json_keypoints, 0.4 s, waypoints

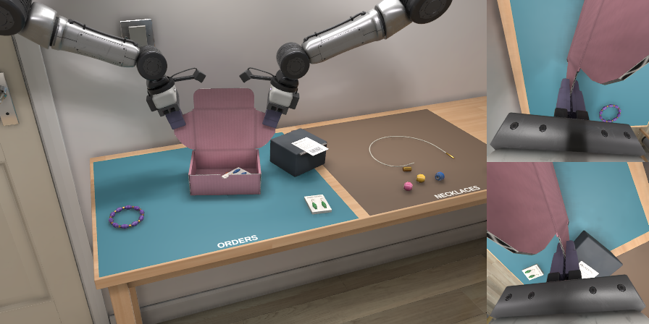R 225 -97 152, 6 28 -96, 99 -16 1, 1. L 239 149 153, 3 -29 -96, -100 -7 -1, 1. Base. Camera -804 52 650, 85 -6 -52, -8 -100 -1
{"right": {"points": [218.7, -131.4, 267.1, 215.1, -95.6, 152.1, 235.6, -99.0, 152.3]}, "left": {"points": [235.6, 184.4, 268.1, 228.6, 148.6, 153.3, 249.3, 150.0, 153.5]}, "base": [0.0, 0.0, 0.000]}

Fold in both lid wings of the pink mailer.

{"right": {"points": [195.7, -124.2, 266.8, 203.2, -89.1, 151.9, 221.3, -98.4, 152.0]}, "left": {"points": [212.3, 179.2, 267.5, 216.5, 142.7, 152.8, 235.3, 150.0, 153.0]}, "base": [0.0, -0.1, 0.000]}
